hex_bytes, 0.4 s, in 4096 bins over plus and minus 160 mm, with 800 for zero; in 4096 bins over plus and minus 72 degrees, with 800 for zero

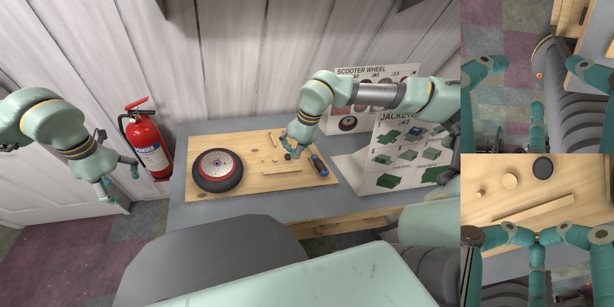R 225 441 380, 0 100 0, 73 0 -68, 5, tips 0 -11 132, 9 5 132, -8 4 133. L -315 405 229, 0 100 1, 70 0 71, 70, tips 0 43 147, 37 -21 147, -37 -21 147. Base. Head -13 49. Camera 555, 0 76 65, 100 0 0

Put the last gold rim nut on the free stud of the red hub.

54645B8027F98026CEFFF80080080080080080080080080080A7FF804800800800822800800800800800800800800800800800800800800
